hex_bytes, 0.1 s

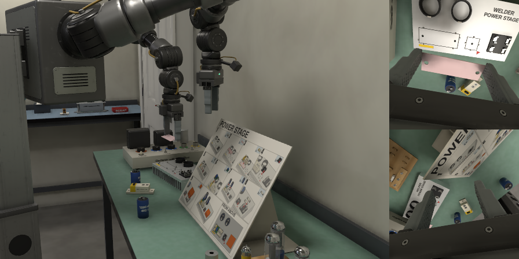R 52 186 1282, 0 100 0, -32 0 -95, 60. L -87 318 1519, 0 100 0, 43 0 -90, 93. Base. Camera 490, 0 19 98, 100 1 0

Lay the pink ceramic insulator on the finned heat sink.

8008008008008008007408008008008008008002CC814800846
